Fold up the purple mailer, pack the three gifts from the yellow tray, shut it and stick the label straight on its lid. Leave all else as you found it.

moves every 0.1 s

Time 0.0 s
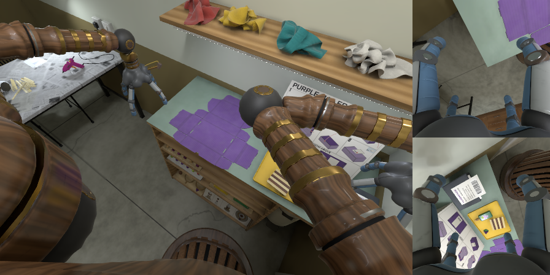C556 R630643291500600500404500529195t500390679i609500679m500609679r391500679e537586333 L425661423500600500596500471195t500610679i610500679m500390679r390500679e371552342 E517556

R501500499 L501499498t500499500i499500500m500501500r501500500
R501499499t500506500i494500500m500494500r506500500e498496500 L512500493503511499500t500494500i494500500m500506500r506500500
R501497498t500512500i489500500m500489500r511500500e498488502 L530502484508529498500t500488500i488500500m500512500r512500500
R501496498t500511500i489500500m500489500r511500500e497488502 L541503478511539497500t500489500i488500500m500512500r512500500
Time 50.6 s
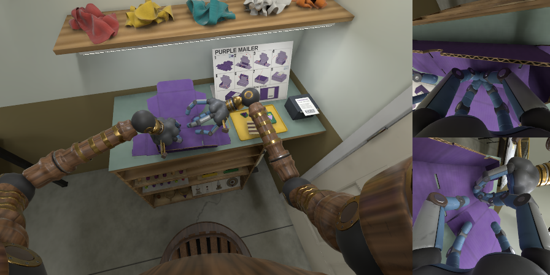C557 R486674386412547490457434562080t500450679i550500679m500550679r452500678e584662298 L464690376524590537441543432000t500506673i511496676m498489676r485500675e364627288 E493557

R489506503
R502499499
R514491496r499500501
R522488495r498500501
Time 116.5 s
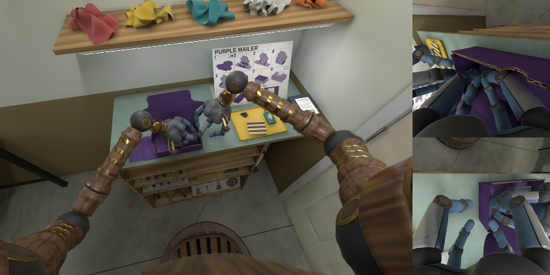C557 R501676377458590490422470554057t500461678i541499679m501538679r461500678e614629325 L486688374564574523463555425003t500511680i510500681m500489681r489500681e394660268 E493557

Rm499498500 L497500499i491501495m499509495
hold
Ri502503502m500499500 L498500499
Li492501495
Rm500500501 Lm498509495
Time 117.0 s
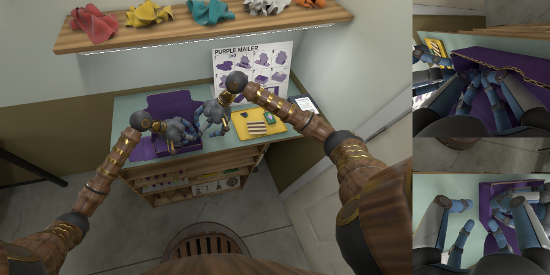C557 R501676377458590490421470554057t500461678i541500679m500538678r461500678e614629325 L486688374564574523463555425003t500511680i511500681m500489681r489500681e394660268 E493557

Ri501503502 Li492500495r508501495
Lt500495496m498508495
R496506498m500501500 L500500499
R496505497i501503501 L501500499t500495497r508502496
R496505497501501498500i500503501 L501499500i493500496
R496505498 L501499500
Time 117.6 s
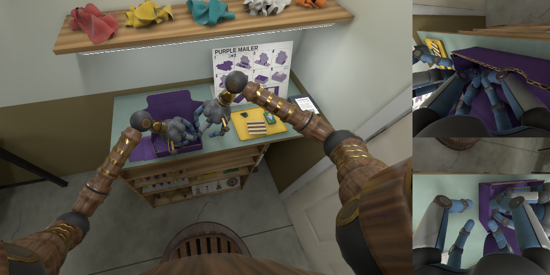C557 R501676377459591490422470554057t500461678i539500679m499537678r461500678e614629325 L486688374564574523463555425003t500512680i510500680m499489680r489501680e394660268 E493557

Rm501502501 L502500500t500495497
R497504498m501502501 L503500499m499507496
L503500500
L504500500t500495497i494499497
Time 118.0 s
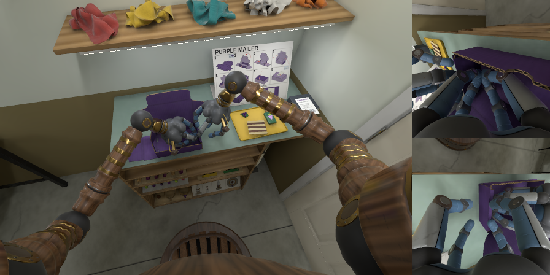C557 R500676377459591490422471555057t500461678i538501679m499538678r461500678e614629325 L487688374563574523463555425003t500513680i510501680m499490680r489502681e394660268 E493557

Ri502502501 L505500500
Rm502503502 Li495498497m500506497r507501496
R498506499i502502502 Lt500495497i495497497
R498507498i502502502m502504502 Lm501505497
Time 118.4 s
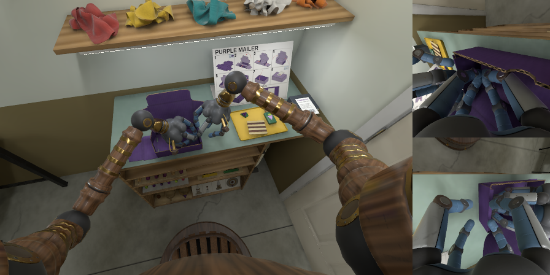C557 R500676377459591490422470555056t500461678i539500679m499537678r461500678e614629325 L487687374563574523463555425003t500513680i509502679m498491679r489503680e394660269 E493557

R498508498m502504502 Li496497497
R498509498m502504502 Lt500495497
R497510498i502501502m502504502 Li496496497r507501496
R497510498m502504502 Lm501504497
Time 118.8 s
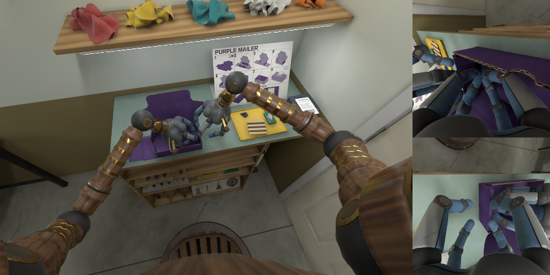C557 R501676377458590490422470555057t500461678i539501679m500538678r461500678e614629325 L487688375563574523463555425003t500514679i510502679m498491679r489503680e394660269 E493557

Lt500496497i496496498
Ri501500501m501505502 Lr506501496
hold
Ri500499501m501504502 Li497495498m502504498
R497508498t500505500i494499500m500496501r505500500 L503500499
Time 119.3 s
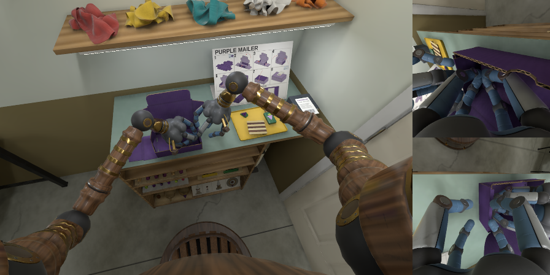C557 R501676377458590490422470555057t500461678i540501679m501538678r461500678e614629325 L487688374563574523463555425004t500514679i509502678m498490678r489503679e394660269 E493557

R498504499t500511501i488499501m499490501r511500501 L502500499
R499503499500500499500t500511500i488499500m499489500r511500500 L501500499t500496498i497495498
R499504499500500503500i487500499m500489500r507500500 L500500499
R499505498499500508500t500505500i492500499m500493500r506500500 L500500498
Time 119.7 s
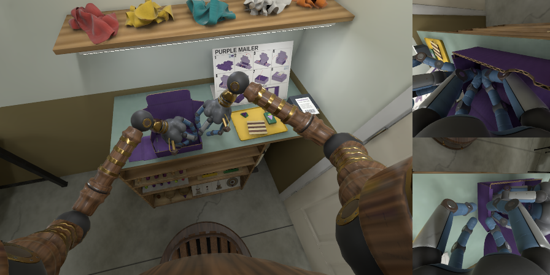C557 R500676377454588489423466555035t500473679i529500679m500527679r472500679e615630323 L487688374564574523463555425005t500514679i510501679m499490679r489503679e394660268 E493557

R499505498497500512500i494500500m500496500 Lt500485491i479497487m501521486r522500486
R498505498497500514500t500506498i492500496m500491496r510500496 Lt500499500i499497501m501501500r502500500
R497505498497500515500t500513494i482500491m500481491r519500490e500520477 Lt500499500i499498501m501502500r502500500
R497505497496500515500t500499500i500501500m500501500r499500500e498519478 Lr503499500
